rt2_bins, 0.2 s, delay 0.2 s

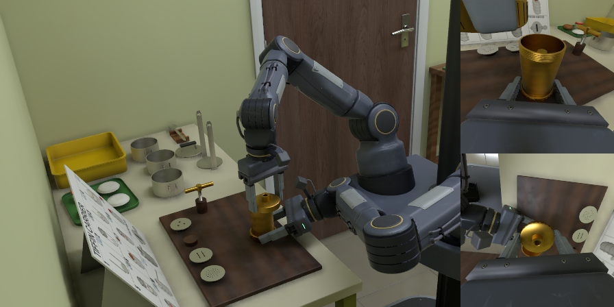R 493 -44 148, 0 0 -100, 98 19 0, 67. L 482 -96 30, 84 -39 -39, -42 -91 0, 67. Base. Camera 933 917 786, -32 -84 -43, -91 40 -10

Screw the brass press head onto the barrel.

0 126 114 127 128 128 174 124 128 128 128 128 128 128 125 128 128 128
